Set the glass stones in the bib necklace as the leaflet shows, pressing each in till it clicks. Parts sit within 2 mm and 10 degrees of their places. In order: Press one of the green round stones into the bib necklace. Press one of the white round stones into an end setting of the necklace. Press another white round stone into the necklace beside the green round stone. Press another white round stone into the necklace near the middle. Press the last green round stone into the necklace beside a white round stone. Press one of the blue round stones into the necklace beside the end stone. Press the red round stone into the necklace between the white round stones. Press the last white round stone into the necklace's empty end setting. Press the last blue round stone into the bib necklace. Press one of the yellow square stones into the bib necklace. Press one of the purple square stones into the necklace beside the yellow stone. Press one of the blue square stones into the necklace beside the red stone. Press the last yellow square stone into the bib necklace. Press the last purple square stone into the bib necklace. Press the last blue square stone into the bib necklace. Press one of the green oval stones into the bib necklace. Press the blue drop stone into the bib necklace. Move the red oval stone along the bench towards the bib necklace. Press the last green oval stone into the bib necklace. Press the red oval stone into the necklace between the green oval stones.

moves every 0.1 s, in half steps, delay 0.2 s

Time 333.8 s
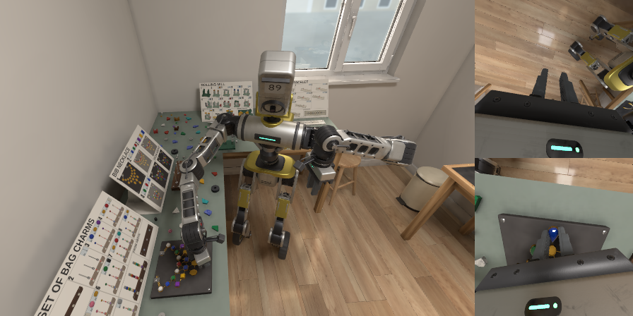C539 R466715354511599505541500409019e449656421 L563644382499600500482500598024e630612393

hold
hold
hold
R500500500
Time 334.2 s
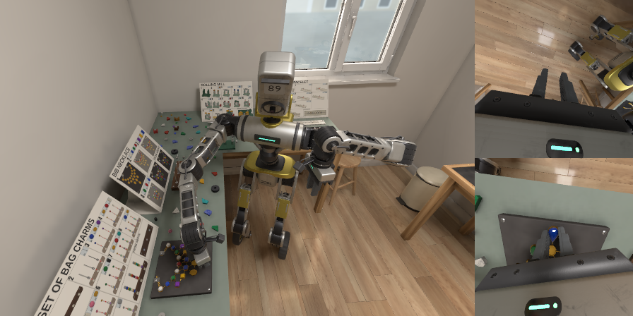C539 R466715354511599505541500409019e449656422 L563644381499600500482500598024e630612393

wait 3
R500500500500500500510
hold
hold
R500494500
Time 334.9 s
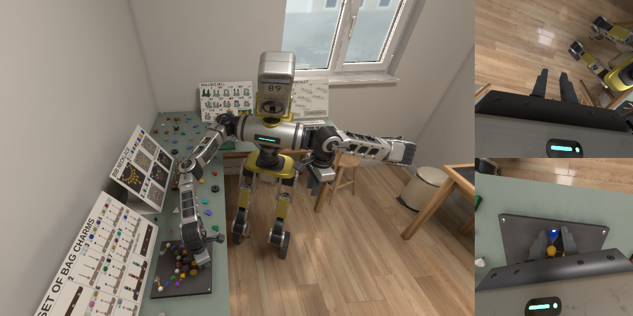C539 R466715354511599505541500409029e448656422 L562644381499600500482500598024e630612393

R498486501498500501500
R496486501495500511500
R493494500491500521500
R494500499491500519500
